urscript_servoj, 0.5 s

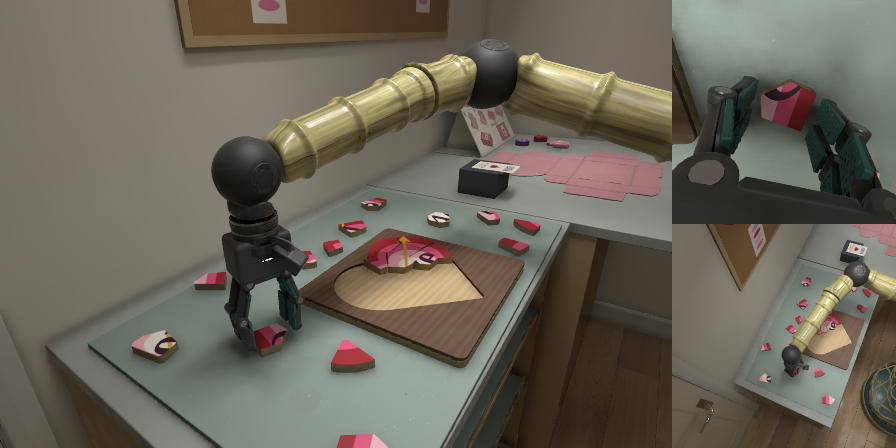R joints 106 8 74 83 108 79 -84, 761 172 44, 0 0 -100, 42 91 0, 62. Torso joints 521. Camera 409 546 417, 47 -78 -40, -86 -50 -4
servoj([1.8552, 0.1471, 1.2925, 1.4506, 1.8817, 1.3824, -1.4730])
rq_move(114)
set_torso([0.521])

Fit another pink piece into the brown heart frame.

servoj([1.8478, 0.1464, 1.2877, 1.4510, 1.8758, 1.3752, -1.4722])
rq_move(153)
